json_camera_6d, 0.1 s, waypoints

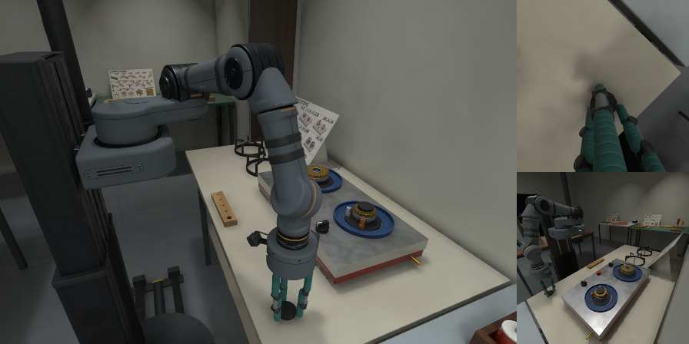R 65 308 646, -1 89 45, 19 45 -87, 44. Base. Camera 588, 1 -89 -45
{"arm": {"position": [0.065, 0.308, 0.646], "rotation": [0.982, -0.077, 0.172, 0.189, 0.447, -0.875], "gripper": 0.044}, "base": [0.000, 0.000, 0.000]}

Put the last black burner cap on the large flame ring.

{"arm": {"position": [0.065, 0.302, 0.643], "rotation": [0.982, -0.080, 0.171, 0.189, 0.437, -0.879], "gripper": 0.034}, "base": [0.000, 0.000, -0.001]}
